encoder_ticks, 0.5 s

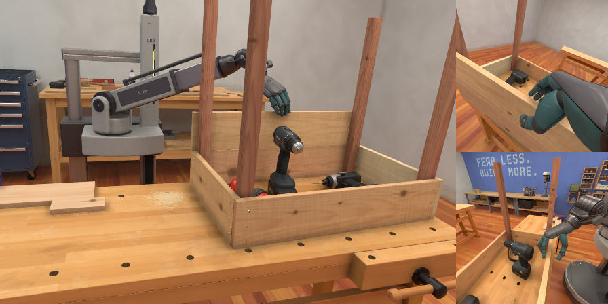R joints -52 112 165 -10 -66 46, 513 597 275, -3 40 -92, 97 24 8, 43, tips 15 19 122, 21 77 123, 4 77 123, -13 77 120, -28 79 107. Torso joints 568. Camera 1711 -1 508, -91 30 -30, 30 95 7
1452,3317,165,1933,1299,2569,43,15,19,122,21,77,123,4,77,123,-13,77,120,-28,79,107,568

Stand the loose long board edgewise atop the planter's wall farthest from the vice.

1407,3380,156,1855,1282,2584,43,15,19,122,21,77,123,4,77,123,-13,77,120,-28,79,107,568
